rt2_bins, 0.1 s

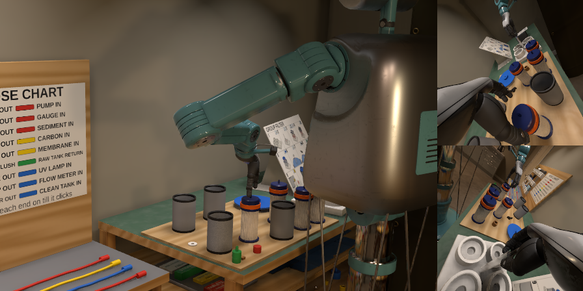R 514 -347 169, 0 0 -100, 13 99 0, 7, tips 14 36 124, 24 59 125, 6 57 124. L 365 139 174, 0 0 -100, -71 70 0, 77, tips 15 -1 124, 24 -92 125, 6 -93 125. Base. Camera -933 1183 658, 80 -56 -21, -57 -82 3

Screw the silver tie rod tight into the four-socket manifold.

0 128 128 128 128 128 127 255 128 128 128 128 128 128 128 128 128 128 128 128 128 128 128 51 128 128 128 128 128 128 128 128 128 128 128 128
